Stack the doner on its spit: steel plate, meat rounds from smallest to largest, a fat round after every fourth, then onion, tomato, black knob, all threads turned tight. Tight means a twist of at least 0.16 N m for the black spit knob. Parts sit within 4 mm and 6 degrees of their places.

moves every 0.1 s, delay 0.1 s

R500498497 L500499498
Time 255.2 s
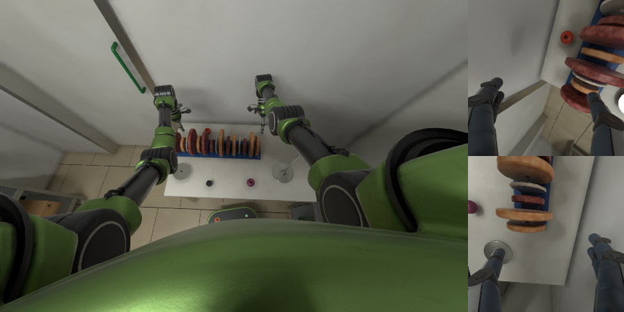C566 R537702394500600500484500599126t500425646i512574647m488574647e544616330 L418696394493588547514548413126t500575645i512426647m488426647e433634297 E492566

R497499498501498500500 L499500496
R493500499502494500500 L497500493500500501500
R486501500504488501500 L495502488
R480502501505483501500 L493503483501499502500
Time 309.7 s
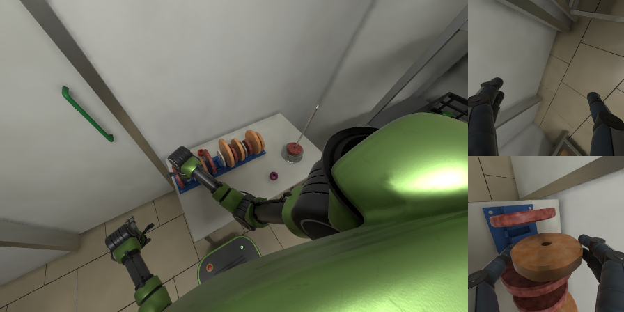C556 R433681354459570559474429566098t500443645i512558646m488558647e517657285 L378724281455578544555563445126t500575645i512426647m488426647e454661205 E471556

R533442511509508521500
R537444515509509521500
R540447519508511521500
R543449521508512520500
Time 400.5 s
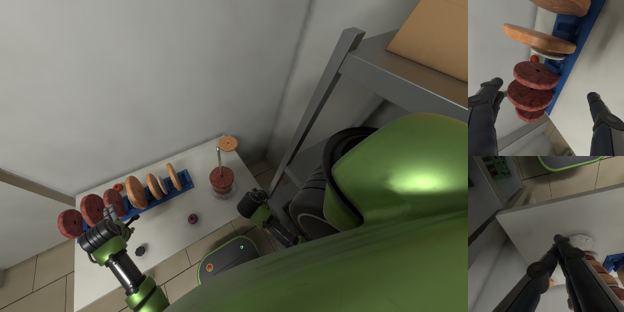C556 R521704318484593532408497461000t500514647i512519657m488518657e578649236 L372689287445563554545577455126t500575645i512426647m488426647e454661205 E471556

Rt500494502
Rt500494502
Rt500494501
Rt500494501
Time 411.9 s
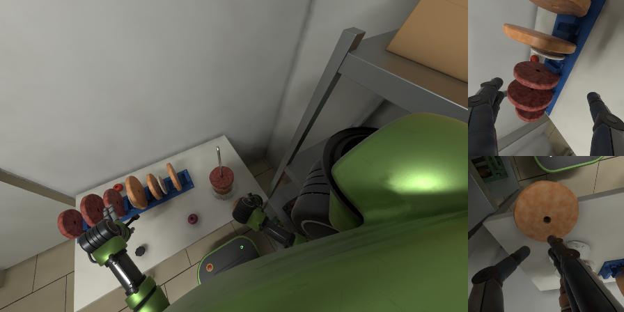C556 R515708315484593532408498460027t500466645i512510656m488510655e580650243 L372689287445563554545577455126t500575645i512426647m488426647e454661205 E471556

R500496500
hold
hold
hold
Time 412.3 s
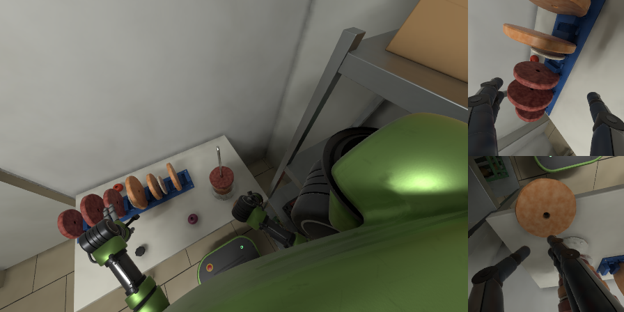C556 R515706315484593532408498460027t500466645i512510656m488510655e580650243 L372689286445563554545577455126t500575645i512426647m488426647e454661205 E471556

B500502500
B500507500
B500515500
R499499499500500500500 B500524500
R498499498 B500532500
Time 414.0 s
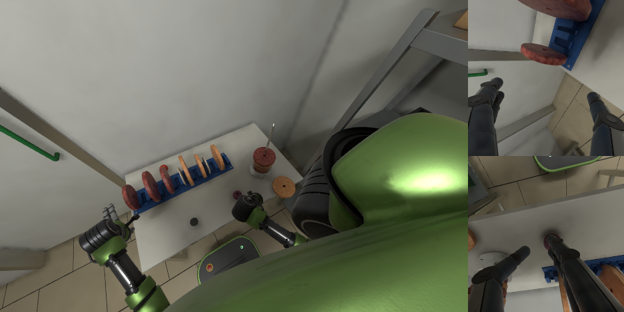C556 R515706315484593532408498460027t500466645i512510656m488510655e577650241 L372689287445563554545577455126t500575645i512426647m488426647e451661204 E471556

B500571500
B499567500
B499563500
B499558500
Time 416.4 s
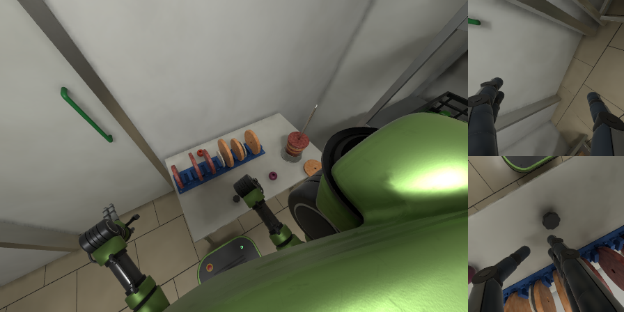C556 R511707331467592522406469489027t500466645i512510656m488510655e555658244 L372689286445563554545577455126t500575645i512426647m488426647e454661205 E471556

R509503534490521523500
R510503529490520523500
R510504524491520523500
R510504520490520523500
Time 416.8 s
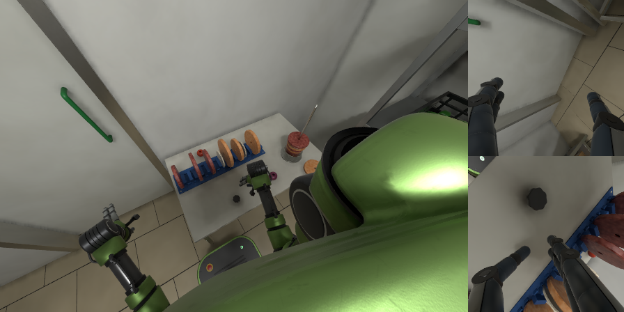C556 R513709343449583521418446516027t500466645i512510656m488510655e545660251 L372689286445563554545577455126t500575645i512426647m488426647e454661205 E471556

R510503517490520524500
R510502516490520524500
R510501514491520524500
R510499512491520524500
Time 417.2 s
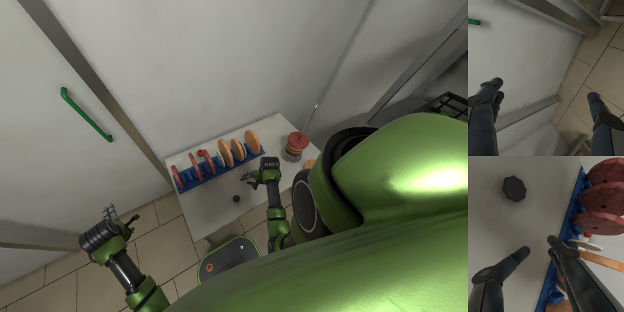C556 R516710350432568527445428542027t500466645i512510656m488510655e541661256 L372689286445563554545577455126t500575645i512426647m488426647e454661205 E471556

R510498510491520524500
R511497509491520524500
R512496510492520524500
R512495509492520525500
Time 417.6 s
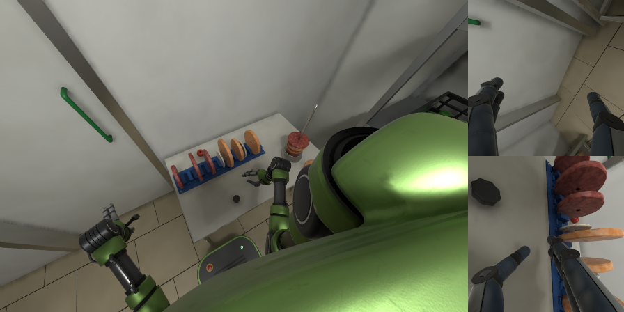C556 R519708353422551537478423559027t500466645i512510656m488510655e540661259 L372689286445563554545577455126t500575645i512426647m488426647e454661205 E471556

R513494509491520525500
R514494508491520525500
R517493508491519525500
R518493508492519525500
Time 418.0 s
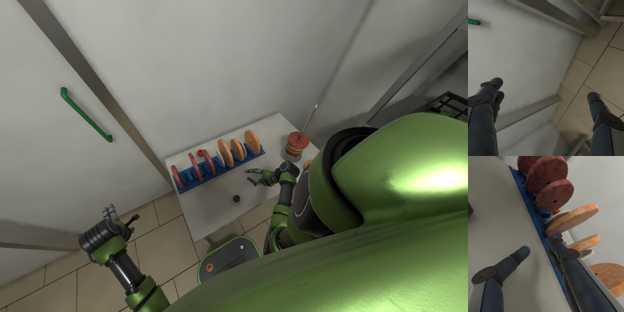C556 R523706357420533551514428568027t500466645i512510656m488510655e539662261 L372689286445563554545577455126t500575645i512426647m488426647e454661205 E471556

R520492507492519525500
R521492507492520525500
R523492506491520525500
R524492506492519525500
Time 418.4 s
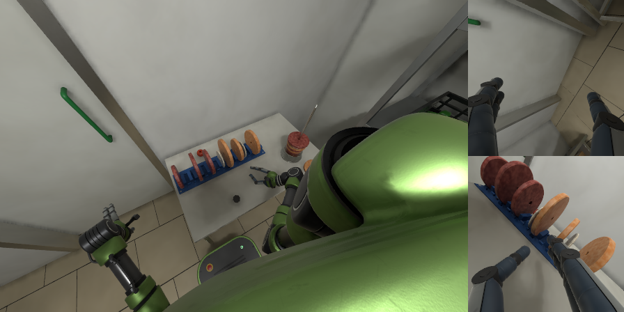C556 R529704360425519564544442568027t500466645i512510656m488510655e539662263 L372689286445563554545577455126t500575645i512426647m488426647e454661205 E471556

R526493505492519525500
R528494504492519525500
R530495503492519526500
R531495502492518526500
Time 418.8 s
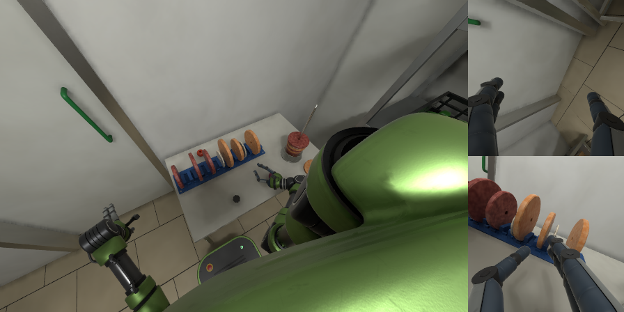C556 R538701362437506578572465560027t500466645i512510656m488510655e539662264 L372689286445563554545577455126t500575645i512426647m488426647e454661205 E471556

R533496501493518526500
R534496500493518526500
R536498499493518527500
R537499498493518527500
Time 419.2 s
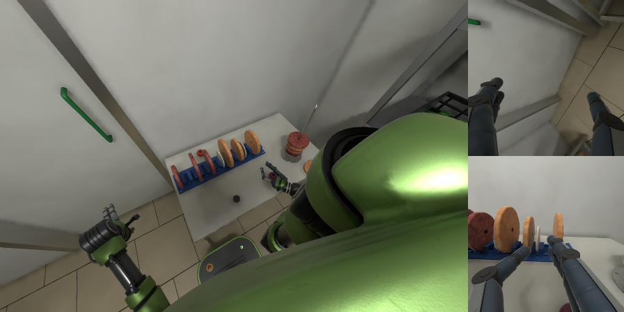C556 R549700363454497589589494546027t500466645i512510656m488510655e539662264 L372689286445563554545577455126t500575645i512426647m488426647e454661205 E471556

R538500497493517527500
R539501495494517527500
R541503494494517528500
R542504492495516528500
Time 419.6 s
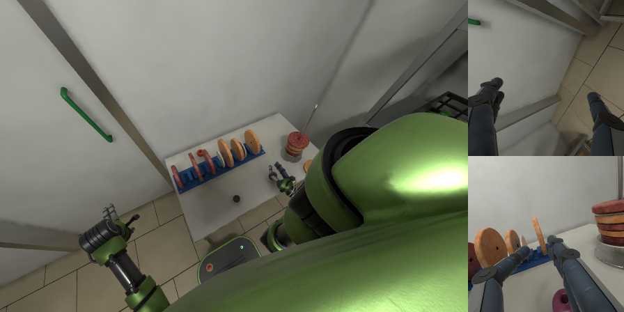C556 R562700363474494596593526527027t500466645i512510656m488510655e539662265 L372689286445563554545577455126t500575645i512426647m488426647e454661205 E471556

R543506492495516529500
R543507491495516529500
R544508490495515529500
R545508488495515529500
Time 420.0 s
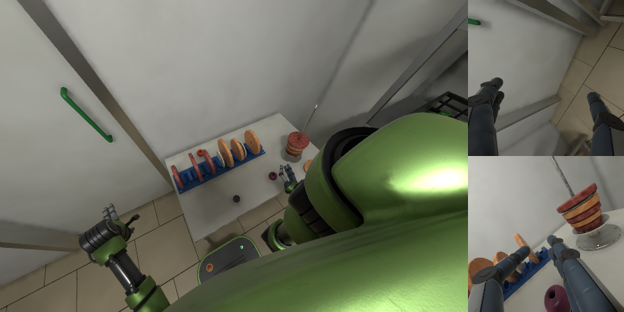C556 R577702361493495600582556508027t500466645i512510656m488510655e540662267 L372689286445563554545577455126t500575645i512426647m488426647e454661205 E471556

R547509488496514529500
R547510488496514530500
R549510488497513530500
R551510488497513530500
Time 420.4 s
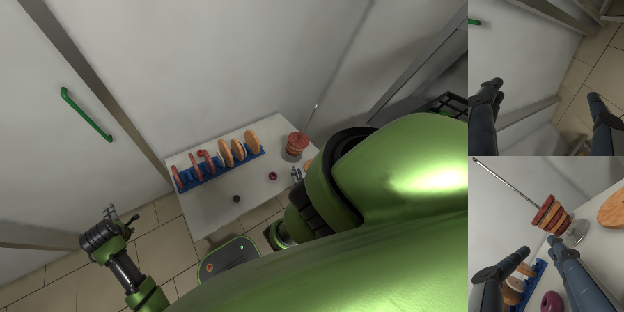C556 R593705357509502600559581493027t500466645i512510656m488510655e543662268 L372689286445563554545577455126t500575645i512426647m488426647e454661205 E471556

R553510488497512530500
R555509489497512530500
R557507489498511530500
R556505489499510529500
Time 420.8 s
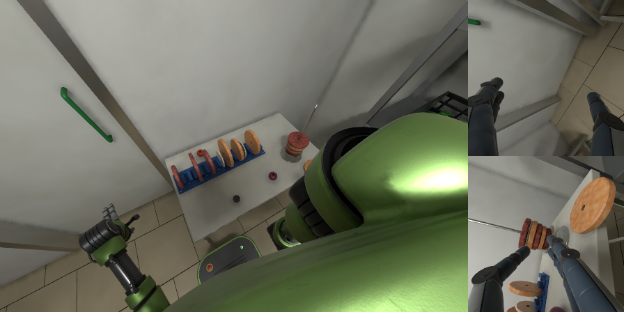C556 R611709354520511597527595484027t500466645i512510656m488510655e547662270 L372689286445563554545577455126t500575645i512426647m488426647e454661205 E471556

R549502491500509525500
R537501492500507519500
R522500495500504511500
R510499497500502505500
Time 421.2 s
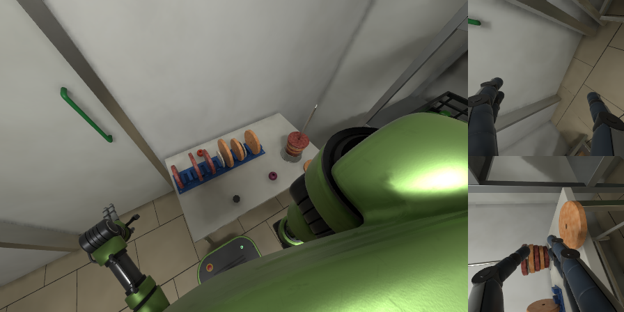C556 R626710351525517595498598482027t500466645i512510656m488510655e551661271 L372689286445563554545577455126t500575645i512426647m488426647e454661205 E471556

hold
hold
hold
R500501499 L500502499
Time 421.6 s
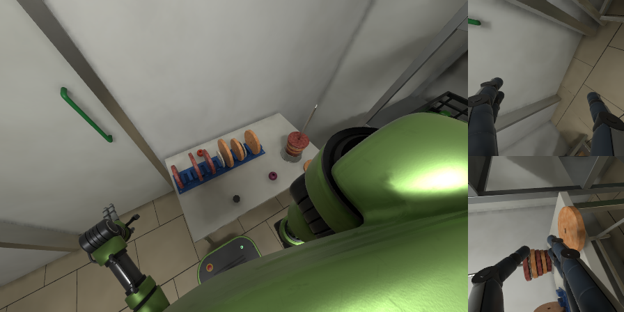C556 R628710351526518595495598482027t500466645i512510656m488510655e552661271 L372689286445563554545577455126t500575645i512426647m488426647e454661205 E471556

R500507499e500508500 L500507499e500508500
R500516499e500517500 L500516499e500517500
R500525499e500525500 L500525499e500525500
R500532500e504527502 L500532500e501528499
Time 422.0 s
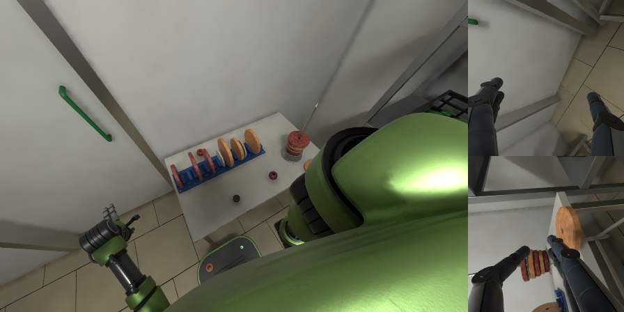C556 R628711351526518595495598482027t500466645i512510656m488510655e552660272 L372690286445563554545577455126t500575645i512426647m488426647e454660205 E471556

R500532500e504527502 L500533500e501528499
R500531500e503527501 L500531499e501527499
R500528499e500527500 L500528499e500527500
R500527499e500527500 L500527499e500527500
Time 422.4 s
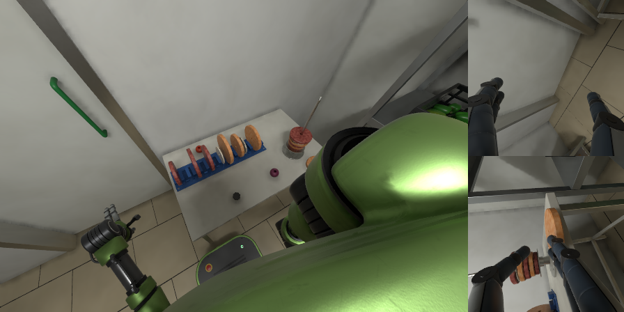C556 R628712351526518595495598482027t500466645i512510656m488510655e553661272 L372691286445563554545577455126t500575645i512426647m488426647e454661205 E471556

R500526499e499527500 L500526499e500527500
R500523499e496528499 L500524499e499527501
R500517499e493526497 L500517499e499525501
hold
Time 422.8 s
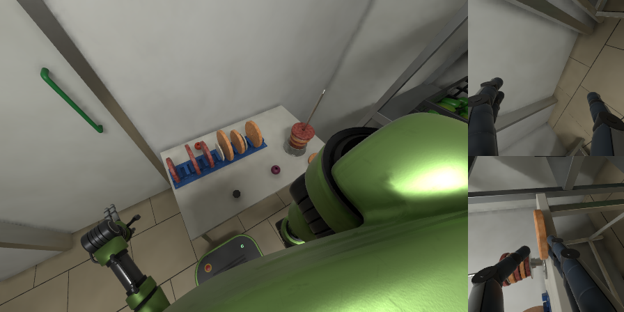C556 R628711351526518595495598482027t500466645i512510656m488510655e552661272 L372690286445564554545577455126t500575645i512426647m488426647e454661205 E471556

hold
hold
hold
hold
R501500509
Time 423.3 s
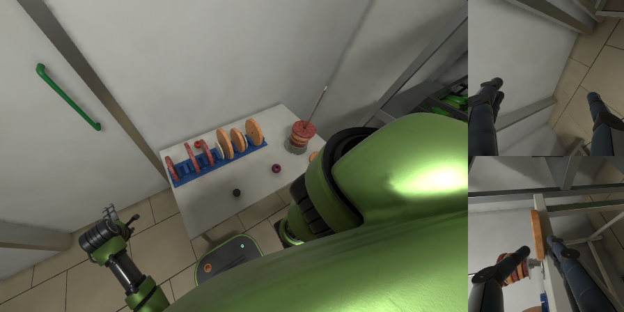C556 R628710351526518595495598482027t500466645i512510656m488510655e552661271 L372689286445563554545577455126t500575645i512426647m488426647e454661205 E471556

R503501519
R504501526
R505501527
R504500523
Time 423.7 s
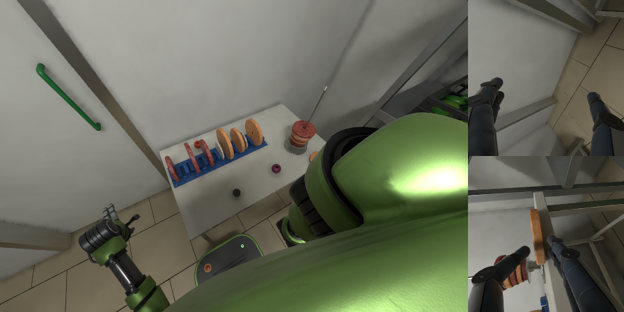C556 R629710358526518595495598482027t500466645i512510656m488510655e555661274 L372689286445563554545577455126t500575645i512426647m488426647e454661205 E471556

R504499518
R504499514
R504499512
R502499508
